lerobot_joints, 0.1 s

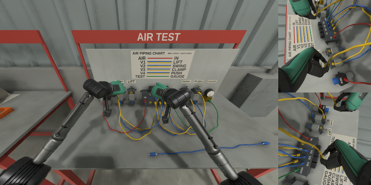R joints 29 20 -25 118 7 -67 -42, 581 -130 1082, 75 -41 -52, 51 85 7, 2, tips 16 35 124, 16 58 125, 6 45 63, -11 42 56, -22 42 51. L joints 38 26 -28 114 22 -74 -39, 581 135 1083, 67 36 -65, -48 88 0, 2, tips 15 -34 124, 16 -57 125, 6 -45 63, -11 -43 56, -22 -42 51. Torso joints 318. Base. Head 0 30. Camera 116 0 1395, 84 0 -54, 0 -100 0
{"right_j1.pos": 29.4, "right_j2.pos": 20.1, "right_j3.pos": -25.2, "right_j4.pos": 117.7, "right_j5.pos": 7.1, "right_j6.pos": -67.2, "right_j7.pos": -41.9, "right_grip.pos": 2, "right_thumb_x.pos": 15.8, "right_thumb_y.pos": 34.8, "right_thumb_z.pos": 124.0, "right_index_x.pos": 15.8, "right_index_y.pos": 58.1, "right_index_z.pos": 125.2, "right_middle_x.pos": 6.4, "right_middle_y.pos": 45.1, "right_middle_z.pos": 62.8, "right_ring_x.pos": -10.5, "right_ring_y.pos": 42.5, "right_ring_z.pos": 55.9, "right_little_x.pos": -22.0, "right_little_y.pos": 41.6, "right_little_z.pos": 51.0, "left_j1.pos": 38.4, "left_j2.pos": 26.0, "left_j3.pos": -27.5, "left_j4.pos": 114.0, "left_j5.pos": 22.3, "left_j6.pos": -74.1, "left_j7.pos": -39.5, "left_grip.pos": 2, "left_thumb_x.pos": 15.0, "left_thumb_y.pos": -33.7, "left_thumb_z.pos": 123.7, "left_index_x.pos": 15.9, "left_index_y.pos": -56.9, "left_index_z.pos": 125.1, "left_middle_x.pos": 6.4, "left_middle_y.pos": -45.1, "left_middle_z.pos": 63.0, "left_ring_x.pos": -10.5, "left_ring_y.pos": -42.6, "left_ring_z.pos": 55.8, "left_little_x.pos": -22.1, "left_little_y.pos": -41.9, "left_little_z.pos": 50.9, "t1.pos": 317.9, "forward.pos": 0.0, "left.pos": 0.0, "turn_left.pos": 0.0, "pan.pos": -0.1, "tilt.pos": 29.8}

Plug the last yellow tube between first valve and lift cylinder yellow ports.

{"right_j1.pos": 33.0, "right_j2.pos": 21.5, "right_j3.pos": -25.4, "right_j4.pos": 112.6, "right_j5.pos": 19.8, "right_j6.pos": -63.1, "right_j7.pos": -49.0, "right_grip.pos": 1, "right_thumb_x.pos": 18.2, "right_thumb_y.pos": 52.8, "right_thumb_z.pos": 117.3, "right_index_x.pos": 19.7, "right_index_y.pos": 39.3, "right_index_z.pos": 117.2, "right_middle_x.pos": 6.3, "right_middle_y.pos": 45.1, "right_middle_z.pos": 62.6, "right_ring_x.pos": -10.7, "right_ring_y.pos": 42.8, "right_ring_z.pos": 55.6, "right_little_x.pos": -21.5, "right_little_y.pos": 41.5, "right_little_z.pos": 51.0, "left_j1.pos": 42.1, "left_j2.pos": 21.3, "left_j3.pos": -30.9, "left_j4.pos": 107.9, "left_j5.pos": 25.8, "left_j6.pos": -70.0, "left_j7.pos": -44.9, "left_grip.pos": 0, "left_thumb_x.pos": 17.1, "left_thumb_y.pos": -52.5, "left_thumb_z.pos": 116.7, "left_index_x.pos": 18.9, "left_index_y.pos": -38.1, "left_index_z.pos": 117.1, "left_middle_x.pos": 6.4, "left_middle_y.pos": -45.0, "left_middle_z.pos": 62.8, "left_ring_x.pos": -10.7, "left_ring_y.pos": -42.9, "left_ring_z.pos": 55.5, "left_little_x.pos": -21.7, "left_little_y.pos": -41.9, "left_little_z.pos": 50.9, "t1.pos": 318.1, "forward.pos": 0.0, "left.pos": 0.0, "turn_left.pos": 0.0, "pan.pos": 0.1, "tilt.pos": 29.7}
